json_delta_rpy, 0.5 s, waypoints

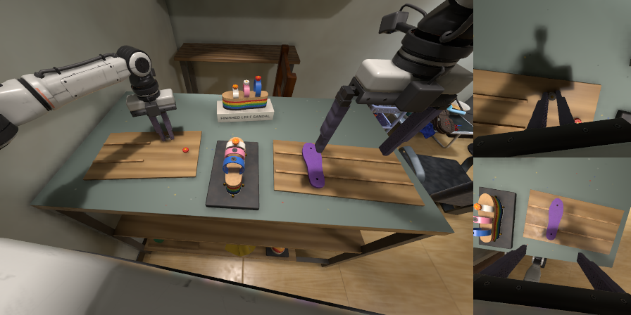R 430 -189 196, 0 0 -100, 12 -99 0, 128. L 547 343 23, 0 0 -100, 46 -89 0, 20. Base. Head 10 52. Camera 144 13 469, 61 11 -78, 17 -98 0

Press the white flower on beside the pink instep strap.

{"left": {"position": {"x": -2.3, "y": -5.8, "z": 86.5}, "rotation": {"roll": 0.0, "pitch": -0.1, "yaw": -0.2}, "grip": 0.00}, "base": {"forward": -0.1, "left": 0.0, "turn_left": 0.0}, "head": {"pan": -0.1, "tilt": 0.0}}
